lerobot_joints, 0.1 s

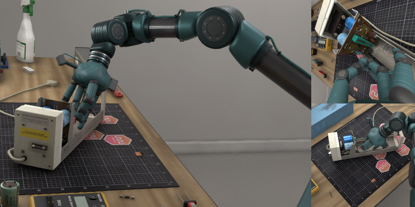R joints 90 57 53 -75 50 109, 253 -671 91, 61 10 -78, -50 -72 -48, 0, tips 0 -2 142, 35 78 145, 12 -2 144, -12 4 146, -35 78 145. Camera 1244 1 521, -86 -40 -30, -45 89 11
{"j1.pos": 90.0, "j2.pos": 57.4, "j3.pos": 52.5, "j4.pos": -74.6, "j5.pos": 50.5, "j6.pos": 109.4, "grip.pos": 0, "thumb_x.pos": 0.0, "thumb_y.pos": -2.4, "thumb_z.pos": 142.2, "index_x.pos": 34.5, "index_y.pos": 78.0, "index_z.pos": 145.4, "middle_x.pos": 11.5, "middle_y.pos": -2.3, "middle_z.pos": 143.5, "ring_x.pos": -11.5, "ring_y.pos": 3.5, "ring_z.pos": 145.8, "little_x.pos": -34.5, "little_y.pos": 78.0, "little_z.pos": 145.4}

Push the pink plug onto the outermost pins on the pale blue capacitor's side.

{"j1.pos": 89.7, "j2.pos": 59.0, "j3.pos": 48.3, "j4.pos": -78.4, "j5.pos": 53.0, "j6.pos": 113.1, "grip.pos": 0, "thumb_x.pos": 0.0, "thumb_y.pos": 1.6, "thumb_z.pos": 140.0, "index_x.pos": 34.5, "index_y.pos": 77.9, "index_z.pos": 145.5, "middle_x.pos": 11.5, "middle_y.pos": -1.8, "middle_z.pos": 144.1, "ring_x.pos": -11.5, "ring_y.pos": -2.4, "ring_z.pos": 143.0, "little_x.pos": -34.5, "little_y.pos": 77.9, "little_z.pos": 145.5}
